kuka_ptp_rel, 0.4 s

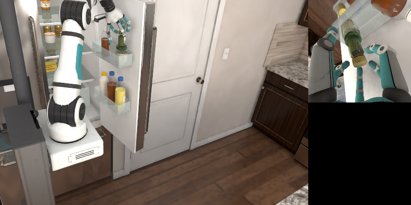R joints -54 22 70 -22 68 48, 522 484 1582, 49 8 -87, 86 15 49, 90, tips 0 -90 147, 35 -11 146, 20 28 147, -20 28 147, -35 -11 146. Torso joints 992. Camera -143 -858 2019, 49 70 -51, 84 -53 9

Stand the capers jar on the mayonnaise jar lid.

PTP_REL {A1 -4.33, A2 -7.09, A3 6.33, A4 -1.34, A5 2.34, A6 3.96}
